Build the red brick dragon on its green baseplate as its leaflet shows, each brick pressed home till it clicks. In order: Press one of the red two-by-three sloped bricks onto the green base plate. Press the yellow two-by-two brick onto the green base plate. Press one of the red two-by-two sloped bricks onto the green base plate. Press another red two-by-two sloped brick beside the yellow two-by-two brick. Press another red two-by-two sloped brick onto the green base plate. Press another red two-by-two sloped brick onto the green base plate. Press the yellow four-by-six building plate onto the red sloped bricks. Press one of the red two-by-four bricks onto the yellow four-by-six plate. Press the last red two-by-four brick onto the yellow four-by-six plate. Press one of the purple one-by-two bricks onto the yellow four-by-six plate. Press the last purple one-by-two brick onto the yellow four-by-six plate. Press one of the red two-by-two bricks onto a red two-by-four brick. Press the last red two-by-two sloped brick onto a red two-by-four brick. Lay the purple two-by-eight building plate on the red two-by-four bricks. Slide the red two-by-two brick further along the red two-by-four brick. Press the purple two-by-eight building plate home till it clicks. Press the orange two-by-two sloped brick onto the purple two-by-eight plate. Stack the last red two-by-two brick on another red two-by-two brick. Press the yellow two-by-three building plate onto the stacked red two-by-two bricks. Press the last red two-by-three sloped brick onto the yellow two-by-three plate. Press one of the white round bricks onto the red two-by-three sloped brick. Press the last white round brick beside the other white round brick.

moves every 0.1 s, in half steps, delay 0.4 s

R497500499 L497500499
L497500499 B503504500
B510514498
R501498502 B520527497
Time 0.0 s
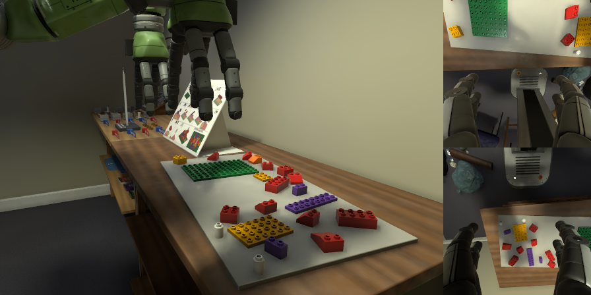C513 R491508352500600500460500592126t518426647i518574647m482574647r482426647e437473306 L462514411500600500540500408126t518574647i518426647m482426647r482574647e391475393

L501502510 B528539495
B532545495
B532545495
B528539496
B520528497
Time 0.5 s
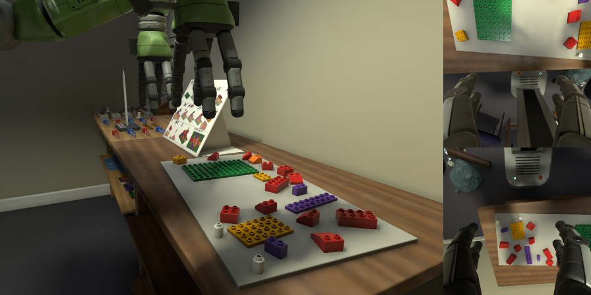C513 R493507358500600501461499592126t518426647i518574647m482574647r482426647e438473312 L463513417500600501539501408126t518574647i518426647m482426647r482574647e392475399

B510514498
hold
hold
hold
hold
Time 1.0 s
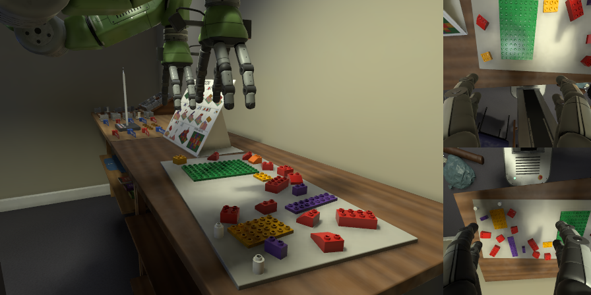C513 R499508385500600499462501593126t518426647i518574647m482574647r482426647e443473336 L471514444500600499538499408126t518574647i518426647m482426647r482574647e399474424

hold
hold
hold
hold
hold
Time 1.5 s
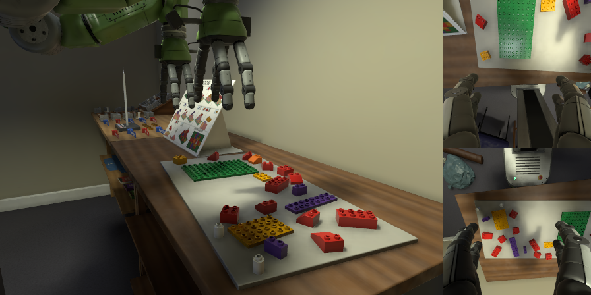C513 R499508381500600500462500593126t518426647i518574647m482574647r482426647e443473337 L470513441500600500538500407126t518574647i518426647m482426647r482574647e399475425

R499500496 L499500496
R500510500e500512500 L500510500e500512500
R498526501e500528500 L498526501e500528500
R498542501e500542500 L498542501e500542500
R498552501e500552500 L500552500e500550500
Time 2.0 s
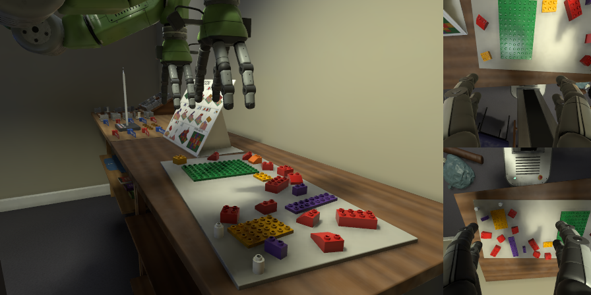C513 R499508382500600500462500593126t518426647i518574647m482574647r482426647e443473337 L470514442500600500538500407126t518574647i518426647m482426647r482574647e399475425

R499556498e500556500 L499556498e500552500
R499550498e500550500 L497550499e498550501
R499546498e500546500 L497544499e500546500
R498544501e500544500 L498542501e500544500
R498540501e500540500 L498540501e500542500
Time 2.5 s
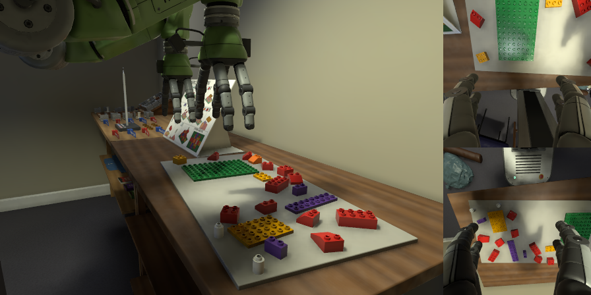C513 R499517383500600500462500593126t518426647i518574647m482574647r482426647e443481337 L470523442500600500538500407126t518574647i518426647m482426647r482574647e399482425

R498528501e503532501 L500530500e503534501
Re500516500
Re500504500 Le503506501
hold
L497500499
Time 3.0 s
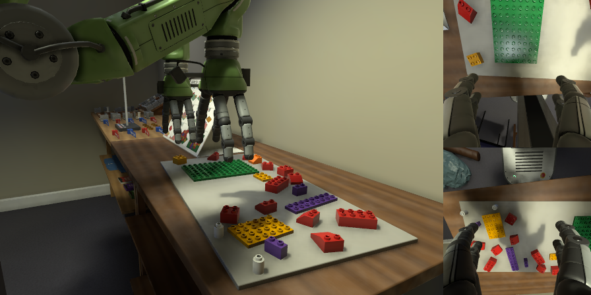C513 R499528383500600500462500593126t518426647i518574647m482574647r482426647e443493337 L470534442500600500538500407126t518574647i518426647m482426647r482574647e399495425

hold
R501504497500498500500t500503500i500498500m500498500r500502500 L500502500t500497500i500503500m500503500r500497500
R514520491500488500500t500508500i500492500m500492500r500508500 L506506504500494500500t500492500i500509500m500509500r500491500
R528536484500474500500t500512500i500488500m500488500r500512500 L512510511500488500500t500488500i500512500m500512500r500488500
R551544471500452500500t500510500i500489500m500489500r500511500 L522514520499482498500t500489500i500511500m500511500r500489500
R572542462500436500500t500508500i500489500m500489500r500511500 L528514526499476498500t500492500i500511500m500511500r500489500
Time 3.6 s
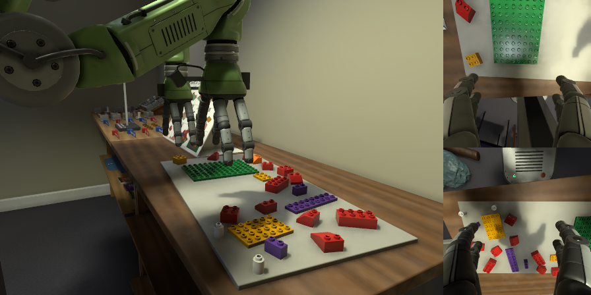C513 R499530383500600500462500593126t518426647i518574647m482574647r482426647e443495338 L470536442500600500538500407126t518574647i518426647m482426647r482574647e399497425

R582538456502426499500t500506500i500489500m500489500r500511500 L533512533497468499500t500494500i500511500m500511500r500489500
R586532455501422497500t500505500i500489500m500489500r500511500 L536510536497462499500t500495500i500511500m500511500r500489500
R587528453501422497500t500505500i500489500m500489500r500511500 L534510537497460499500t500495500i500511500m500511500r500489500
R585526453499424498500t500507500i500489500m500489500r500511500 L532508536499460498500t500493500i500511500m500511500r500489500
R580524455499426496500t500508500i500489500m500489500r500511500 L527508535499460496500t500492500i500511500m500511500r500489500
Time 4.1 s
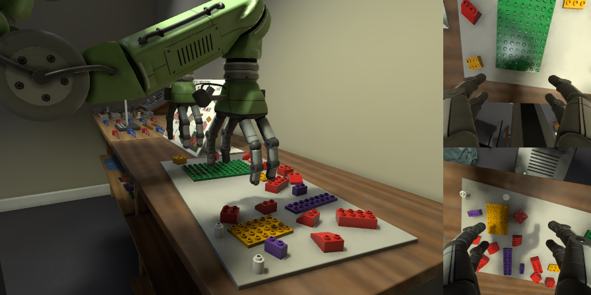C513 R507538378499600500440500580106t518439647i518561647m482561647r482439647e447499339 L474538445500600499547499412106t518561647i518439647m482439647r482561647e404500426

R573522460501432496500t500509500i500489500m500489500r500511500 L522506533497458497500t500491500i500512500m500512500r500488500
R558520467501446497500t500509500i500488500m500488500r500512500 L517506530497458499500t500491500i500512500m500512500r500488500
R539518478499464498500t500509500i500489500m500489500r500511500 L514506529497460499500t500491500i500510500m500510500r500490500
R519514489499480498500t500508500i500495500m500495500r500505500 L509506526497460499500t500492500i500505500m500505500r500495500
R505508496t500511500i500496500m500496500r500504500 L504506524497460499500t500489500i500504500m500504500r500496500
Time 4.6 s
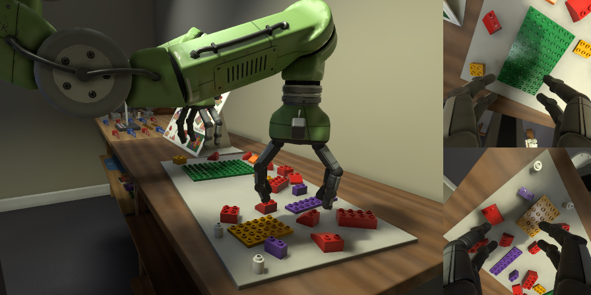C513 R531547365499600500402499518077t518450647i518543647m482543647r482457647e460498341 L484542455502600497576497435077t518550647i518457647m482457647r482543647e414503431

Rt500502500i500495499m500495499r500505499 L499506522497460499500t500497499i500506499m500506499r500494499
Rt500510497i500482495m500482495r500518495 L497504522496460499500t500490497i500518495m500518495r500482495
R498498501t500504500i500499500m500499500r500501500 L492504520496460501500t500496500i500500499m500500499r500500499
Rt500508499i500495499m500495499r500505499 L489506517496460501500t500493500i500505499m500505499r500495499
Rt500501501i500509502m500509502r500491502 L484506514496458501500t500500501i500491502m500491502r500509502
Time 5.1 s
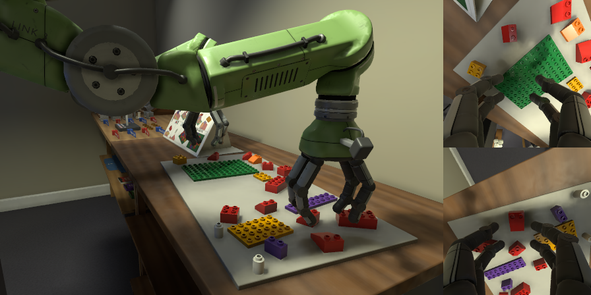C513 R541551360499600500401499488051t518464647i518531647m482531647r482469647e467498341 L488544462504600495595495468051t518536647i518469647m482469647r482531647e419506434

L481504513496458499500
L476504510496460499500
L472506510496460501500
Ri500501500m500501500r500499500 L467506507494460502500
L461508505494460502500
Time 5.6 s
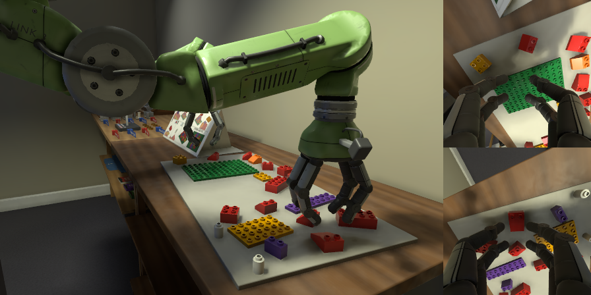C513 R541551361500600500401500488035t518472646i518523646m482523646r482477646e467498341 L486545467506600493600495505035t518528646i518477645m482477645r482523645e419508436

L461506503494462502500
L458506502494464502500
L462506501496468501500
L466506499497474503500
L474506498499480503500
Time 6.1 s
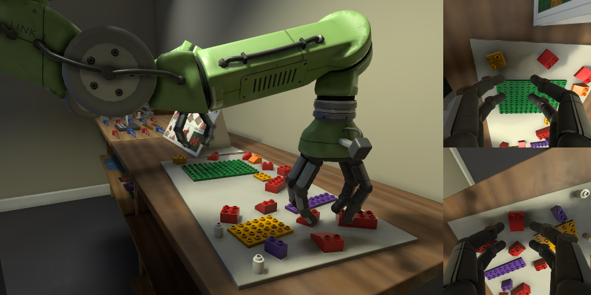C513 R541551361500600500401500489041t518472647i518529647m482529647r482471647e467498341 L479547470508599491591496541042t518529646i518471646m482471646r482529646e414511434

L482506498498486501500
L489508500
L496508499
L498506501
hold
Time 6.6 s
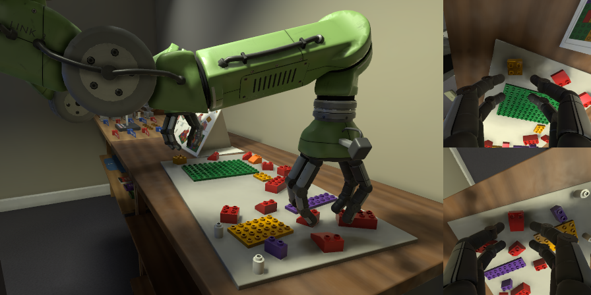C513 R541551361500600500401500489041t518472647i518529647m482529647r482471647e467498341 L470548470509599490577499564042t518529646i518471646m482471646r482529646e408514431

hold
hold
L499500498
hold
R497498499
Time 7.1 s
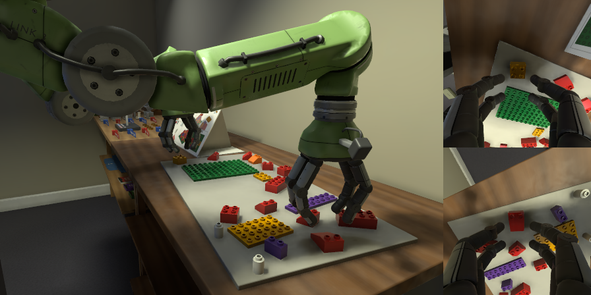C513 R541551361500600500401500489041t518472647i518529647m482529647r482471647e467498341 L469550470509599490575500566042t518529646i518471646m482471646r482529646e407515430

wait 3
R497512503499498498500 L490488520503500503500
R498524505499494498500 L481480543507500508500
R497532503 L474482564510500509500
R498530501t500503500i500497500m500497500r500503500 L470488572512500511500
R498524501t500505500i500495500m500495500r500505500 L474498564512500511500
R498516501t500505500 L480504545509500507500
Rt500505500i500495500m500495500r500505500 L487506524506500504500
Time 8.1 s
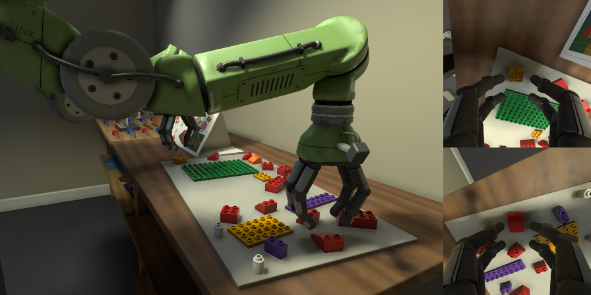C513 R540554361500600500401500487041t518471647i518529647m482529647r482471647e466499342 L467548474507599492575500566042t518529646i518471646m482471646r482529646e408513431

R499502498t500504500i500495500m500495500r500505500
Rt500506499i500491498m500491498r500509498
Rt500514494i500479492m500480492r500520492
Rt500520491i500471487m500473488r500527488
R498494501t500516494i500477491m500484493r500516493
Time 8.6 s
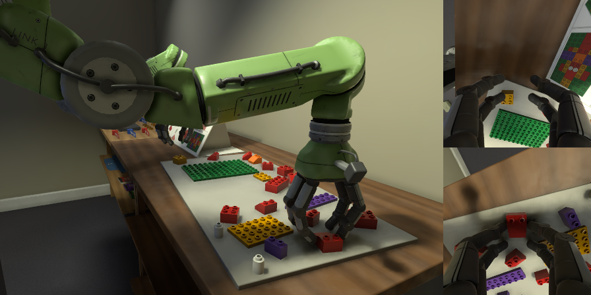C513 R540560361500600500401500486031t518477647i518524647m482524647r482476647e466501341 L461548488500600499575501566042t518529646i518471646m482471646r482529646e411511436

R497478503500498500500t500511496i500482493m500499500r500501500
R489462510500492500500t500508497i500486495m500504502r500496502
R467458539500476500500t500506498i500490497m500506503r500494503
R444464570500456500500t500508497i500488496m500503501r500497501
R428474591500444500500t500516494i500477491m500491496r500509496
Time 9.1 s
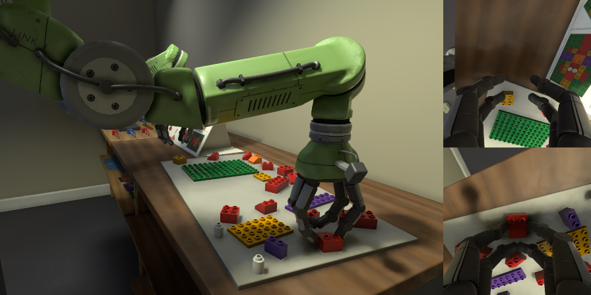C513 R540559361500600500401500486026t518480646i518522646m482506640r482494640e466501341 L461548488499600500575500566042t518529646i518471646m482471646r482529646e411511436

R424480599501438502500t500524490i500467484m500480489r500520489
R421488602501438502500
R421492602501436502500t500526489i500465483m500482491r500518491
R421494602501436502500
R423494601501436502500i500464483
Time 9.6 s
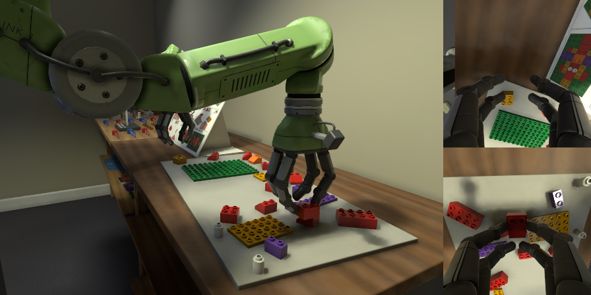C513 R531551374501600500409501459026t518479646i518521646m482509642r482491642e460498344 L461548488499600500575500566042t518529646i518471646m482471646r482529646e411511436

R421498602503436501500
R421500602503436501500
R421502602503436501500
R422502604503436501500e498486549
R421506602501436502500
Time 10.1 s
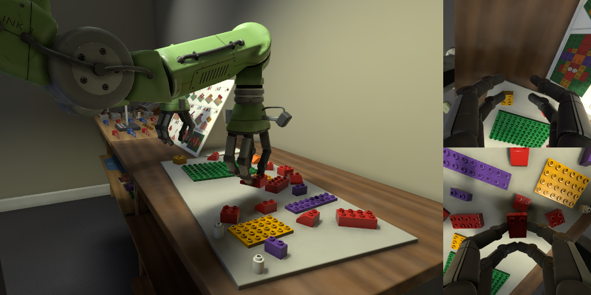C513 R511548401500600499445500416025t518481646i518522646m482505641r482495641e455496349 L461548488499600500575500566042t518529646i518471646m482471646r482529646e411511436

R424510599503438501500
R430514592503444501500 L499500498
R440518578503452501500
R458524555503466501500
R475526530502480499500 Le491472493
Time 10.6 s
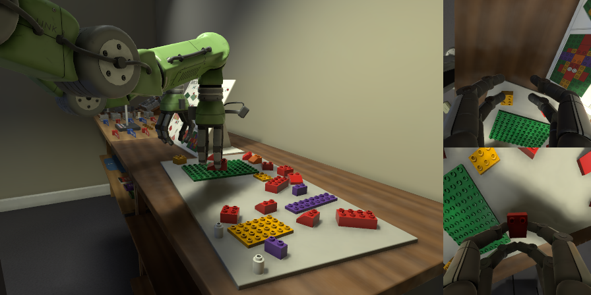C513 R491549428500600499500499400025t518481646i518522646m482505641r482495641e454494361 L461548488500600500575500566042t518529646i518471646m482471646r482529646e411510436

R489520512502492499500 Le491472493
R499512503 Le491472493
R501506497503500501500 Le491472493
Le491472493
hold
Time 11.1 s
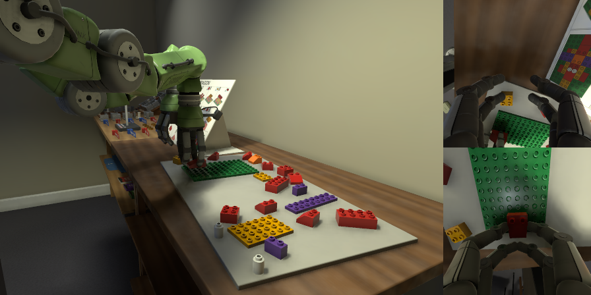C513 R477555445500600499536499407025t518481646i518522646m482505641r482495641e452493373 L461548489500600500575500566042t518529646i518471646m482471646r482529646e411510436

Le491472493
R499498498 Le491472493
Le491472493
hold
L499496496
hold
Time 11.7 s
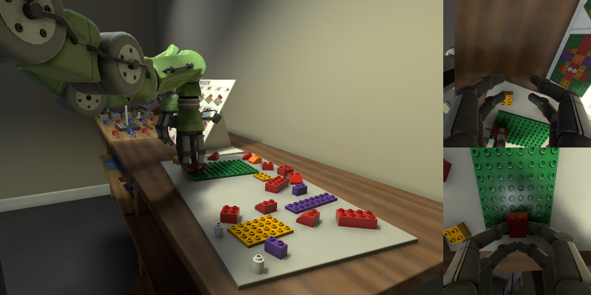C513 R477556446500600500537500407025t518481646i518522646m482505641r482495641e452494373 L461548488500600500575500566042t518529646i518471646m482471646r482529646e411510436

hold
Le491472493
Le491472493
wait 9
R499500498
R499502498
R497504497
R497504497
R499506496
R499508496
R498516494
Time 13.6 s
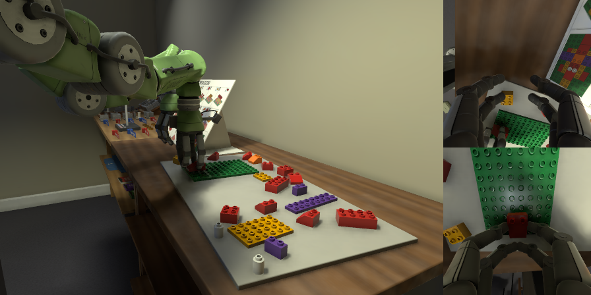C513 R477557446500600500537500407025t518481646i518522646m482505641r482495641e452494373 L461548488500600500575500566042t518529646i518471646m482471646r482529646e411510435

R497526491
R496534489
R495538487
R495538485
R495536487
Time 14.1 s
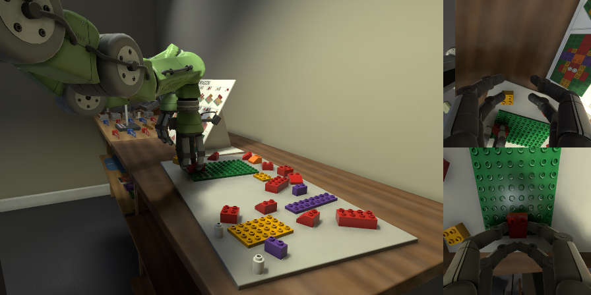C513 R477558446500600501537501407025t518481646i518522646m482505641r482495641e452495372 L461548488500600500575500566042t518529646i518471646m482471646r482529646e411510435

R497528491
R497516492
R498508494
R499502498
R499500498
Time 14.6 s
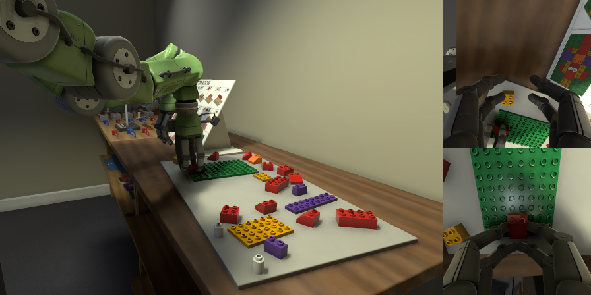C513 R477559446502600503537502407025t518481645i518521645m482505641r482495641e452496371 L461548488500600500575500566042t518529646i518471646m482471646r482529646e411510436

hold
hold
R499500496
R499498496t500519493i500472489m500487493r500514493
R499496496t500507498i500490497m500495498r500505498
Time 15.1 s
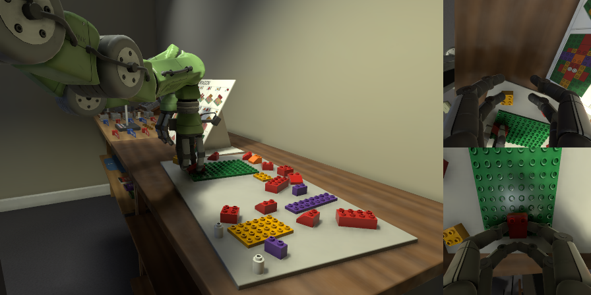C513 R477558446500600501537500407025t518481646i518522646m482505641r482495641e452495372 L461548488499600500575500566042t518529646i518471646m482471646r482529646e411510436

R499494496t500499500i500501500m500501500r500499500
Ri500501500m500501500r500499500
Rt500499500i500501500m500501500r500498500
Rt500498500i500501500m500502500r500498500
Rt500495500i500504500m500507501r500493501
R499498498t500494500i500505500m500513503r500487503
R499496498t500497500i500503500m500514504r500486504
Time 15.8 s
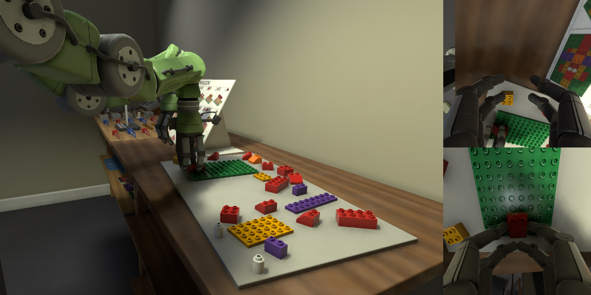C513 R477557446500600500537500407029t518479646i518524647m482507642r482493642e452495372 L461548488500600500575500566042t518529646i518471646m482471646r482529646e411510435

R501494497t500501500i500499500m500512503r500489503
R505492496i500497500m500503502r500498502
Rt500505500i500495500m500499501
R501500497t500505500i500495500
Ri500495500
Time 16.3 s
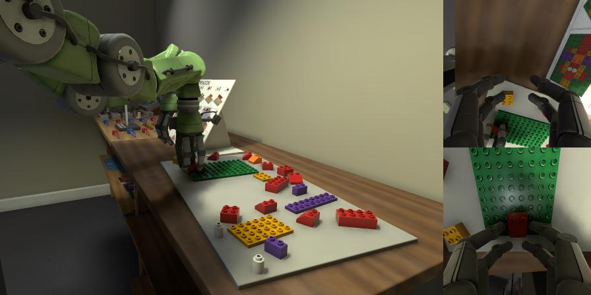C513 R477557446500600500537500407039t518473646i518528647m482516644r482484644e452495372 L461548488500600500575500566042t518529646i518471646m482471646r482529646e411510435

Rt500504499i500493498m500493498r500507498
Rt500509497i500485495m500485495r500515495
Rt500511495i500482493m500483493r500518493
Rt500509496i500485495m500490496r500510496
Rt500513495i500481493m500492497r500508497
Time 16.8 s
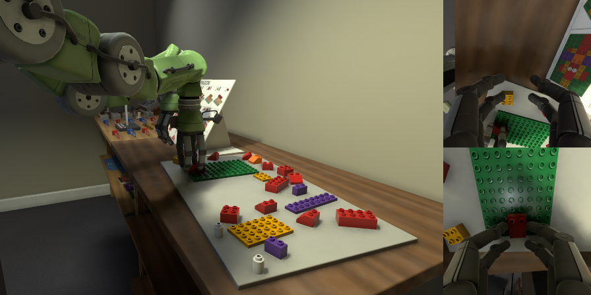C513 R478557446500600500537500407029t518478647i518523647m482521646r482479647e453494372 L461548488500600500575500566042t518529646i518471646m482471646r482529646e411510435

Rt500521492i500471488m500484493r500516493
R499500498t500525490i500466484m500480489r500520489
Ri500465483m500480488r500520488
Rt500525489r500520488
R499500498m500480489
hold
